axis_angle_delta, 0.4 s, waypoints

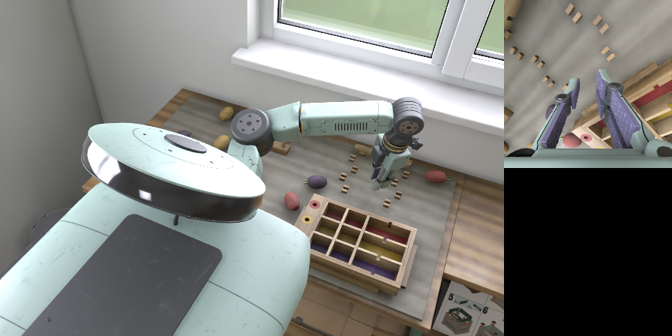R 724 -205 101, 10 12 -99, -69 -71 -15, 24. Base. Camera -219 -288 1014, 64 31 -70, 44 -90 0

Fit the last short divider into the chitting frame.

position: 10.0 0.5 -1.2; rotation: 0.09 -0.18 -0.98 26.3
base: 0.0 0.0 0.0
